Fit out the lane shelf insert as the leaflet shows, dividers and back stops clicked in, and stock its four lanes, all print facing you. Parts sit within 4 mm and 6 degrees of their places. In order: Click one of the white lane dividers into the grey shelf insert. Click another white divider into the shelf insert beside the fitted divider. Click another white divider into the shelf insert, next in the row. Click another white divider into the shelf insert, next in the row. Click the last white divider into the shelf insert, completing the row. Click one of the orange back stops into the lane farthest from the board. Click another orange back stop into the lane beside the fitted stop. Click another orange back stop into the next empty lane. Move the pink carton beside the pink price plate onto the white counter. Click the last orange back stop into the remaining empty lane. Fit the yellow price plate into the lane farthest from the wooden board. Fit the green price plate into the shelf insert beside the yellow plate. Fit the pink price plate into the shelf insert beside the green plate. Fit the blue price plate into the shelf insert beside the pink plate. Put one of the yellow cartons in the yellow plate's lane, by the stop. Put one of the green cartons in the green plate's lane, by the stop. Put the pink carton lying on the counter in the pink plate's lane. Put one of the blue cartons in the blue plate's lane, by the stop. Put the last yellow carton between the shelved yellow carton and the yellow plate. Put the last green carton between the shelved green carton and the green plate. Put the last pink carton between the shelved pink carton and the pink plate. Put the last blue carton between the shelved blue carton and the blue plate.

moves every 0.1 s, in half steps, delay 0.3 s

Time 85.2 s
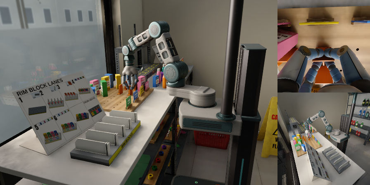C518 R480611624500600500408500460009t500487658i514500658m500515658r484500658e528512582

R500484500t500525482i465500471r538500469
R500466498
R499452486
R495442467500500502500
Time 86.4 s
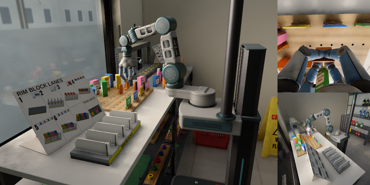C518 R477592601497600502409498459003t500490656i511500656m500512656r487500657e537506564

R480486392500500504500
R480488392498498504500
R480488392498498504500
R480490392
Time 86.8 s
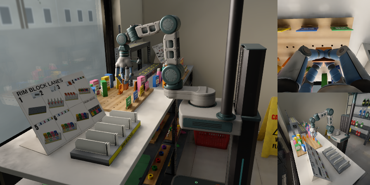C518 R473588578495600503409496460003t500490656i511500656m500512656r487500657e542505552

R480490392498500504500
R480490392498498504500
R480490394496498504500
R480490392496500504500
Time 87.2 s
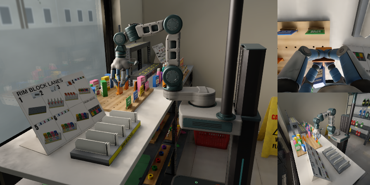C518 R469586555492600502409494459003t500490656i511500656m500512656r487500657e543505544

R482490392496500504500
R482488392498498504500t499525483i465500472m499461468r539500468
R480488392498498504500m499461468
R480490394496500502500m499461468
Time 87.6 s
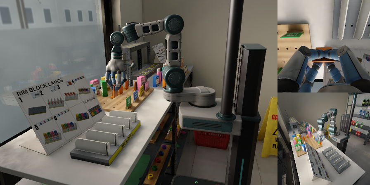C518 R464584532490599500409491459003t500490656i511500656m500512656r487500657e542505537

R480490394m499461468
R480490392496498502500m498462468
R480490390496498502500m498462468
R482490392m498462468
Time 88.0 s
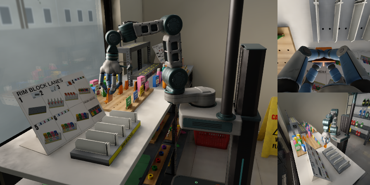C518 R461581511488599499410488459003t500490656i511500656m500512656r487500657e537505528

R480496394498500500500t499524483m498462468
R480504394498500498500t499524483m498462468
R480514394498498496500t499524483m498462468
R480526396498498496500t499524483m498462468
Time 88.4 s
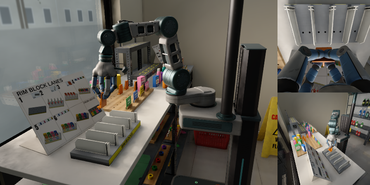C518 R456579485488599497410488458003t500490656i511500656m500512656r487500656e529507517

R483544406501500494500t499524483m498462468
R485560420503500492500m498462468
R487576443505500490500t499524484i466500473m498462468
R491582465505500490500t499524484m498462468
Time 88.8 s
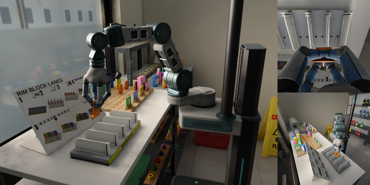C518 R452582463491600496410490458003t500490656i511500656m500512656r487500656e519514503

R496568484503500494500t499524484m498462468
R498546496500500496500t499524484m498462468
R500522502t499524484m498462468
Rt499524484m498462468
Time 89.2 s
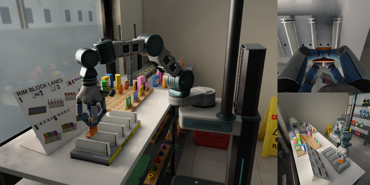C518 R450597449499600500409499458003t500490656i511500656m500512656r487500656e509526491

Rt499524484m498461468
Rt499524484m498461468
Rt499524484m498461468
Rt499524484m498461468
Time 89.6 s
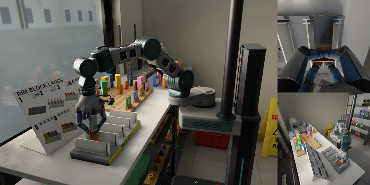C518 R449603449501600501409501458003t500490656i511500656m500512656r487500656e508528490

Rt499524484m498461468
Rt499524484m498461468
Rt499524484m498461468
Rt499524484m497461468r539500467
Rt499524484m497461468
Rt499524484m497461468
Rt499524484m497461468
R502500502500500502500t499524484m497461468
R502502502502502504500t499524484m497461468
R502504502502504504500t499524484m497461468
R502508500502504502500t499524484m497461467
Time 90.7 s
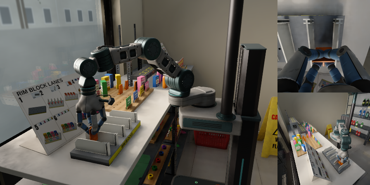C518 R449603449500600500409500458003t500490656i511500656m500512656r487500656e508528490

R500510500t499524484m497461467
R500512500t499524484m497461467
R500512500t499524484m497461467
R500510500t499524484m497461468
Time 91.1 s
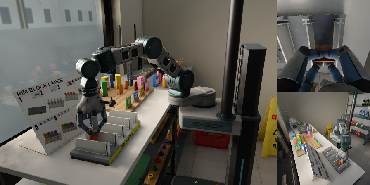C518 R450604449498600501408499460003t500490656i511500656m500512656r487500656e509527490

R500510502t499524484i466500474m497461468
R500510502t499524484m497461468
R500510500t499524484m497461468
R500510500t499524484m497461467
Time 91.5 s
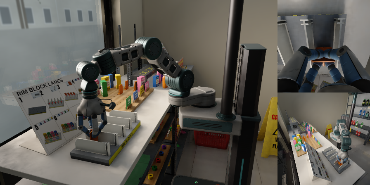C518 R450607449498600502408499460003t500490656i511500656m500512656r487500656e509527489

R500510500t499524484m497461467
R502510502t499524484i467500474m497461467
R502512502t499524484m497461467
Rt499524484m497461467
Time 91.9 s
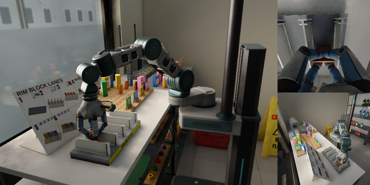C518 R450609449498600501408499460003t500490656i511500656m500512656r487500656e508528489

Rt499524484m497461467
Rt499524484m497461467
Rt499524484m497461467
R502510502t499523484m497461467
R502504502t499523484m497461467
R502498502t499523484m497461467
R502496502t499523484m497461467
Rt499523484m497461467
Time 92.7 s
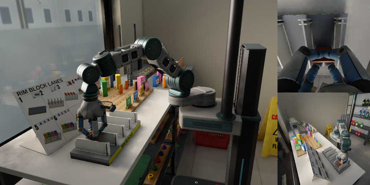C518 R450609449498600501408498460003t500490656i511500656m500512656r487500656e508528489

Rt499523485m497461467
Rt499523485m497461467
Rt499523485m497461467
Rt499523485m497461467
Rt499523485i467500475m497461467
R502498500t499523485m497461467
Rt499523485m497461467
Rt499523485m497461467
Rt499523485m497461467
Rt499523485m497461467
Rt499523485m497461467
Rt499523485m497461467
Rt499523485m497461467
R500500500t499517490i476500484m497470479r530500479
Rt500505497i493500496m499491495r510500495
Rt500499500i501500500m500501500r499500500
Rt500497500i503500500m500503500r497500500
Rt500494500i505500500m500505500r495500500
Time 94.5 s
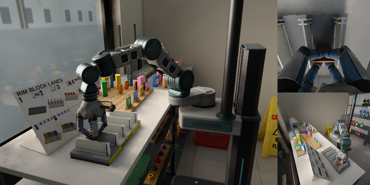C518 R450609449498600502408499460003t500490656i511500656m500512656r487500656e508528489

Rt500490500i510500500m500509500r491500500
Rt500489501i511500501m500509500r491500500
Rt500495501i506500501m500505500r495500500
Rm500501501r500500501
Ri499500501
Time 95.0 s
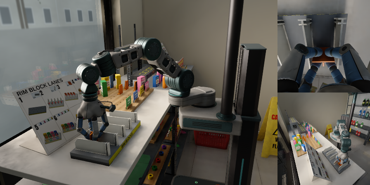C518 R450609449498600502408499460017t500483656i517500656m500518657r481500657e508528489

R500494502
R502478502
R502462502
R501446506
R502440518
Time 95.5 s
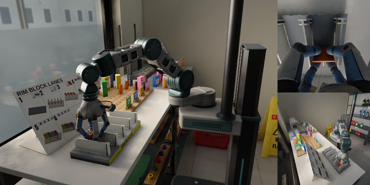C518 R450609449498600502408499460027t500478657i523500658m500523658r477500658e508528489

R502440544
R505446573
R505458593
R508470605
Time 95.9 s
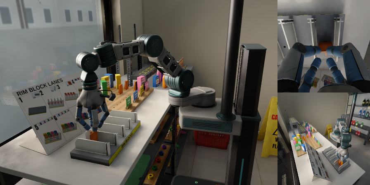C518 R450597452498600501408499460026t500478657i522500658m500523658r478500658e510525491

R508480609
R508484611
R508488611
R508490611
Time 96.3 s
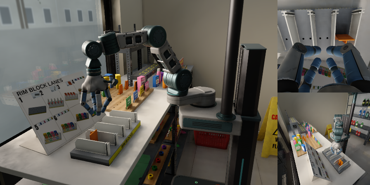C518 R451589472498600501408498460026t500478657i522500658m500523658r478500658e515516504

R508490611500500498500
R508490611
R508492611
R508492611
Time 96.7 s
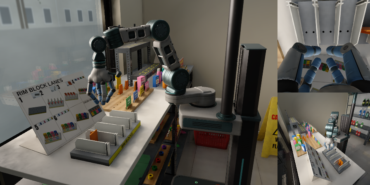C518 R453586493498600501408498460026t500478657i522500658m500523658r478500658e521510518

R508494611500498498500
R510494611
R508494611
R508496611
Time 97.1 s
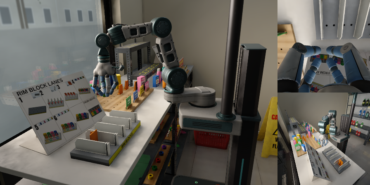C518 R454585516498600501408498460026t500478657i522500658m500523658r478500658e525508530

R508496611
R508498611
R508500611
R508502611
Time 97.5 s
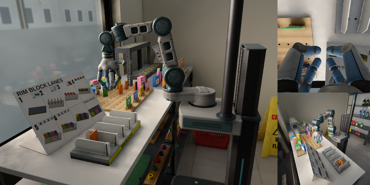C518 R456583543499600500409499459026t500478657i522500658m500523658r478500658e528507540

R508502611500500498500
R510502611
R508506611
R508508609
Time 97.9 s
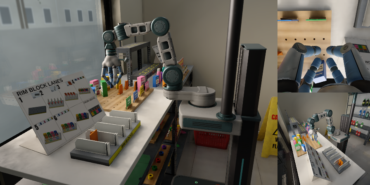C518 R458583567499600500409499459026t500478657i522500658m500523658r478500658e528507550

R508508609
R508510611
R508512611500498500500
R508516609
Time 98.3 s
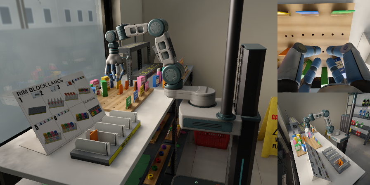C518 R459584587500600500409500459026t500478657i522500658m500523658r478500658e526509561

R508524607
R506532603
R506542585
R504550563
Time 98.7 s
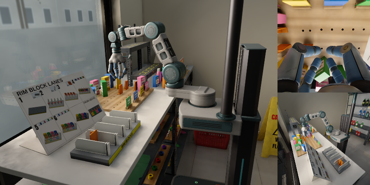C518 R461588614500600499409500458026t500478657i522500658m500523658r478500658e522512574

R503546534
R501536512
R500520502
hold
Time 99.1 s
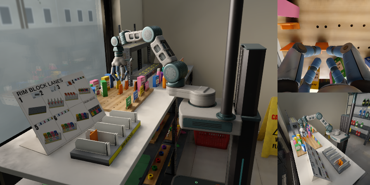C518 R462597630500600499409500458026t500478657i522500658m500523658r478500658e518519586

hold
R500500498
R500510498
R498522500
R498532502
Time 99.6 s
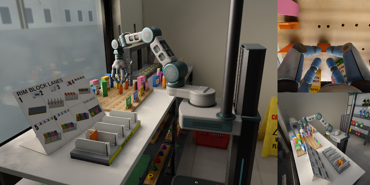C518 R462601631500600500409500458026t500478657i522500658m500523658r478500658e517520588

R500538502
R500534500
R500526500
R500514500
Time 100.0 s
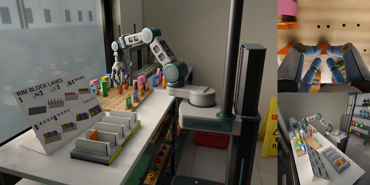C518 R462605631500600500409500458026t500478657i522500658m500523658r478500658e517521588

hold
hold
R500500500t500505500i494500500m500494500r506500500
hold
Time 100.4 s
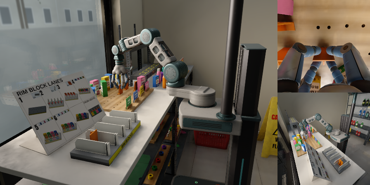C518 R462611631500600500409500458026t500478657i522500658m500523658r478500658e515522589

Rt500505500i494500499m500494499r506500499
Rt500505500i494500499m500494499r506500499
Rt500505500i495500500m500494500r506500500
Rt500505500i495500500r505500500
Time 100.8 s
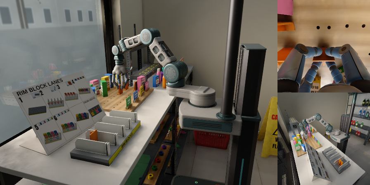C518 R462611631500600500409500458017t500482657i518500658m500518658r482500658e515522589

Rt500505497i492500495m500492495r508500495
Rt500515490i476500484m500476483r524500483
Rt500524483i464500472m500463471r537500471
Rt500525482i463500469m500461468r539500468
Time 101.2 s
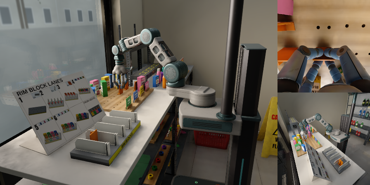C518 R462610631500600500409500458010t500486658i514500658m500515659r485500659e516522589

Rt500523484i464500470m500462469r538500469
Ri465500471
hold
hold
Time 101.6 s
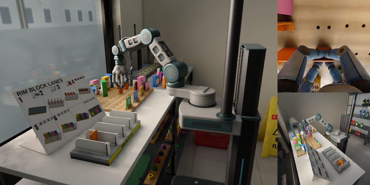C518 R462611631500600500409500458005t500489655i511500656m500513656r488500656e515522589

R500484500
R500466498
R501450486
R499446468500498502500
R496446439502498502500
R496452413502500502500
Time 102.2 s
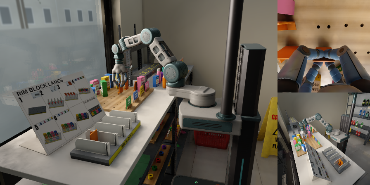C518 R462607631500600500409500458005t500489655i511500656m500513656r488500656e516521588

R495462399
R494470393500500502500e519472427
R494476393500500502500
R494480391500500502500
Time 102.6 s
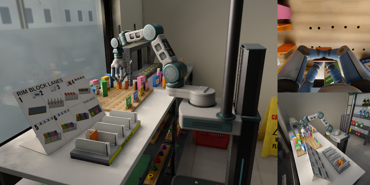C518 R461596619498600501409499458005t500489655i511500656m500513656r488500656e521514579

R496482391500500502500
R496482391500500502500
R496482391500500502500
R496484391500500504500
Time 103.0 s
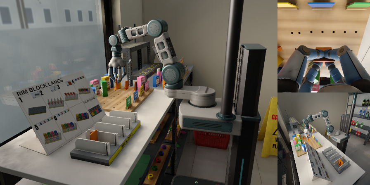C518 R460591596496600502409497458005t500489655i511500655m500513656r488500656e526509564

R496484391t500522486i465501472m499462469r538501469
R496484391498500502500
R496486391498498502500i465501471m499462468r538501468
R498488391498500504500i465501471m499462468r538501468
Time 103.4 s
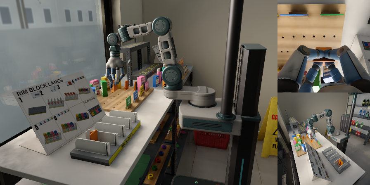C518 R459587573493600503409495458005t500489655i511500655m500513656r488500656e531506552

R498488391498500504500i465501471m499462468r538501468
R496488391496500504500i465501472m499462469r538501469
R496488391i465501472m499462469r538501469
R496488391496500502500i465501472m499462469r538501469
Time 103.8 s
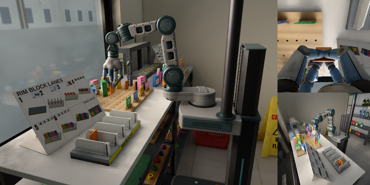C518 R459584550491600502410493458005t500489655i511500655m500512656r488500656e535505543

R496488391t500521486i465502472m499462469r538501468
R496488391i465502472m499462469r538502468
R498488391498498500500i465502472m499462469r538502468
R498488391496498500500i465502472m499462469r538502469
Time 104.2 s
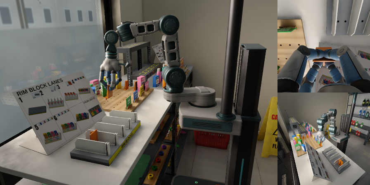C518 R458582529489599500410490458005t500489655i511500655m500512656r488500656e536505535

R496492391496500500500i465502472m499462469r538502469
R496500391i465502472m499462469r538502469
R496512391498500498500i465502472m499462469r538502469
R496524395499498494500i465502472m499462468r538502468
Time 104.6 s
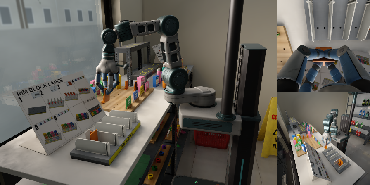C518 R457579503489599498410489458005t500489655i511500655m500512656r488500656e533506526

R497544407501500492500i465502472m499462468r538502468
R497562423501500492500i465502472m499462468r538502468
R497574445501500492500i465502472m499462468r538502468
R497578468503500492500i465502472m498462468r538502468
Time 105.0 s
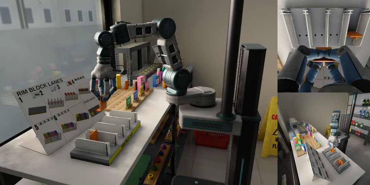C518 R457581480492600497410492458005t500489655i511500655m500512656r488500656e526509514

R497566486i465502472m498462468r538502468
R501546494500500498500i465502472m498462468r538502468
R502522502i465502472m498462468r538502468
Ri465502472m498462468r538502468
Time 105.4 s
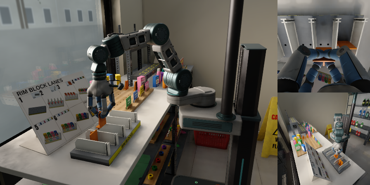C518 R456596468499600500409499458005t500489655i511500655m500512656r488500656e517515504

Ri465502472m498462468r538502468
R500498500i465502472m498462468r538502468
Rt499520487i465502472m498462468r538502468
R500502500500498500500t499520487i466502472m498462468r538502468
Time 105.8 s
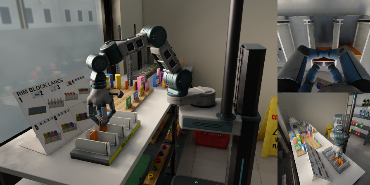C518 R456603467500600500409500458005t500489655i511500655m500512656r488500656e515516503

R500504502500498502500t499520487i466502472m498462468r538502468
R500506502t499520487i466502472m498462468r538502468
R500508502500498502500t499520487i466502472m498462468r538502468
R500510500t499520487i466502472m498462468r538502468
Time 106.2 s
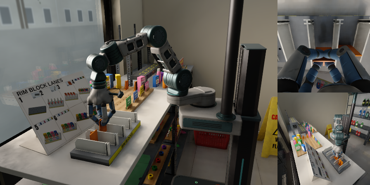C518 R456603467500600500409500458005t500489655i511500655m500512656r488500656e515516503

R500510500i466502473m498462468r538502468
R500510500i466502473m498462468r538502468
R500510500t499520487i466502472m498462467r538502467
R500510500t499520487i466502472m498462467r538502467
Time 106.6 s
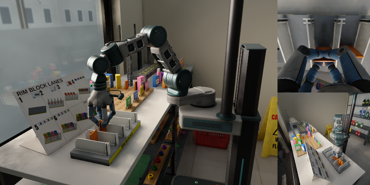C518 R456605467498600500410498457005t500489655i511500655m500512656r488500656e515516503

R500510500i466503473m498462468r538502468
R500510500i466503473m498462468r538502468
R500510500i466503473m498462468r538502468
R502510500t499520488i466503473m498462468r538502468
